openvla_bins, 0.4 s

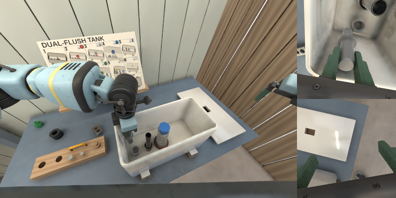R 467 24 371, 24 46 85, 72 50 -47, 110. L -87 126 421, -11 71 70, 36 68 -64, 25. Base. Head -1 47. Camera 619, 0 -68 -73

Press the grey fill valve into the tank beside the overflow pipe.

128 128 128 128 128 128 255 127 142 142 128 128 128 1 128 128 128 128 128
